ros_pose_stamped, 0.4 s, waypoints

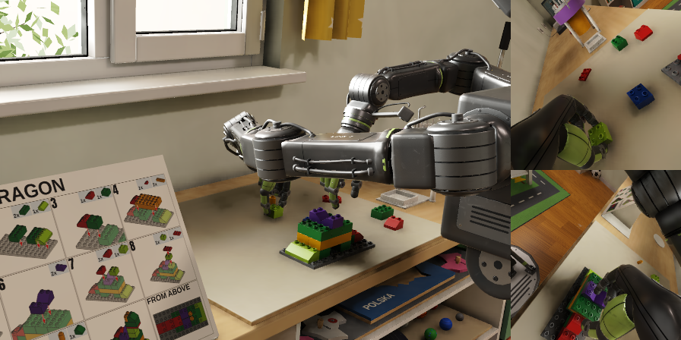R 374 26 127, -1 -18 -98, 1 98 -18, 28, tips 15 17 124, 15 77 125, 7 43 74, -10 41 66, -21 39 59. L 594 -3 33, 0 0 -100, -3 100 0, 15, tips 15 -27 124, 15 -69 125, 7 -45 63, -10 -42 56, -22 -41 51. Base. Camera -398 1085 558, 67 -69 -28, -70 -71 6
right_pose: {position: {x: 0.3743, y: 0.0263, z: 0.1270}, orientation: {x: -0.007, y: -0.996, z: 0.092, w: 0.004}}
right_gripper: {position: 0.0280}
right_thumb: {thumb_x: 0.0148, thumb_y: 0.0172, thumb_z: 0.1244}
right_index: {index_x: 0.0153, index_y: 0.0769, index_z: 0.1254}
right_middle: {middle_x: 0.0066, middle_y: 0.0434, middle_z: 0.0740}
right_ring: {ring_x: -0.0098, ring_y: 0.0405, ring_z: 0.0660}
right_little: {little_x: -0.0210, little_y: 0.0394, little_z: 0.0592}
left_pose: {position: {x: 0.5941, y: -0.0030, z: 0.0328}, orientation: {x: -0.017, y: 1.000, z: 0.000, w: 0.002}}
left_gripper: {position: 0.0147}
left_thumb: {thumb_x: 0.0146, thumb_y: -0.0269, thumb_z: 0.1244}
left_index: {index_x: 0.0150, index_y: -0.0686, index_z: 0.1251}
left_middle: {middle_x: 0.0066, middle_y: -0.0447, middle_z: 0.0629}
left_ring: {ring_x: -0.0098, ring_y: -0.0423, ring_z: 0.0559}
left_little: {little_x: -0.0220, little_y: -0.0415, little_z: 0.0509}
base: {forward: 0.0000, left: 0.0000, turn_left: 0.000}

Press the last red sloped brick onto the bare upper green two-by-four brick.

right_pose: {position: {x: 0.3773, y: -0.0375, z: 0.1190}, orientation: {x: 0.234, y: -0.969, z: 0.079, w: 0.008}}
right_thumb: {thumb_x: 0.0147, thumb_y: 0.0169, thumb_z: 0.1244}
right_index: {index_x: 0.0153, index_y: 0.0767, index_z: 0.1253}
right_middle: {middle_x: 0.0056, middle_y: 0.0434, middle_z: 0.0741}
right_ring: {ring_x: -0.0097, ring_y: 0.0407, ring_z: 0.0661}
right_little: {little_x: -0.0210, little_y: 0.0384, little_z: 0.0594}
left_pose: {position: {x: 0.5482, y: 0.0190, z: 0.0823}, orientation: {x: -0.189, y: 0.982, z: 0.002, w: 0.004}}
left_gripper: {position: 0.0009}
left_thumb: {thumb_x: 0.0153, thumb_y: -0.0382, thumb_z: 0.1219}
left_index: {index_x: 0.0164, index_y: -0.0579, index_z: 0.1226}
left_middle: {middle_x: 0.0066, middle_y: -0.0448, middle_z: 0.0628}
left_ring: {ring_x: -0.0099, ring_y: -0.0425, ring_z: 0.0556}
left_little: {little_x: -0.0213, little_y: -0.0407, little_z: 0.0516}
